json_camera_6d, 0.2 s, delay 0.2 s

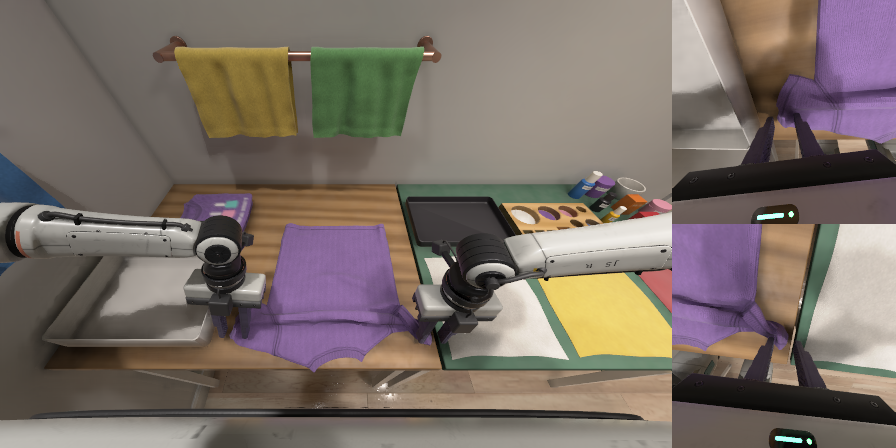R 209 243 492, 0 74 67, 100 0 0, 36. L -224 235 500, -16 81 56, 99 11 13, 36. Base. Head 0 50. Camera 1338, 0 -64 -77
{"right": {"position": [0.209, 0.243, 0.492], "rotation": [-0.001, -0.671, 0.742, 1.000, -0.004, -0.002], "gripper": 0.036}, "left": {"position": [-0.224, 0.235, 0.500], "rotation": [-0.043, -0.571, 0.820, 0.986, 0.110, 0.129], "gripper": 0.036}, "base": [0.000, 0.000, 0.000], "head": [0.001, 0.872]}

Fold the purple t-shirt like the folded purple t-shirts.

{"right": {"position": [0.211, 0.243, 0.492], "rotation": [-0.001, -0.672, 0.741, 1.000, -0.005, -0.004], "gripper": 0.036}, "left": {"position": [-0.226, 0.235, 0.499], "rotation": [-0.043, -0.571, 0.820, 0.985, 0.110, 0.129], "gripper": 0.036}, "base": [0.000, 0.000, 0.000], "head": [0.001, 0.871]}
